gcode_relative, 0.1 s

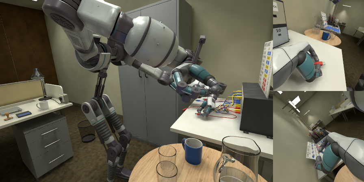R 737 -596 1157, 66 -67 -34, -71 -70 0, 7, tips 24 39 133, 26 78 135, 9 54 93. L 731 109 799, -63 -28 -72, -40 91 0, 0, tips 24 -43 133, 27 -73 135, 8 -54 80. Base. Camera 702 -926 1251, -41 88 -24, 91 40 -7

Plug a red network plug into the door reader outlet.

T1 G91 G1 X0.0 Y0.0 Z0.0 A0.0 B0.0 C0.0 S7.0
T2 G91 G1 X10.2 Y-5.6 Z12.7 A0.1 B0.0 C4.9 S0.2
T2 M100 (middle) 0.0 -0.6 -0.9
